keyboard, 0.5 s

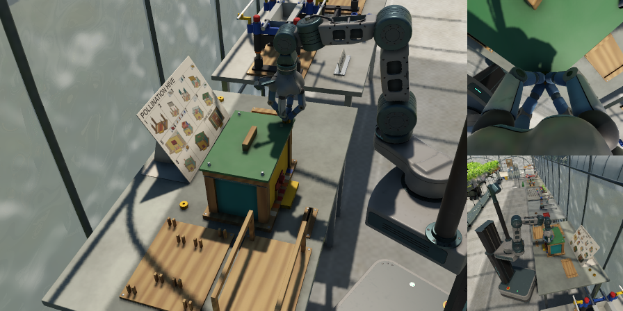R 111 849 1258, 0 100 0, 38 0 93, 7, tips 0 -13 156, 13 0 156, 0 14 156, -13 0 156. Base. Camera 1061, -4 62 78, 100 7 0

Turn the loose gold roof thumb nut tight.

> z29 thumb 0 -40 19 index 53 0 33 middle 0 51 32 ring -51 0 32
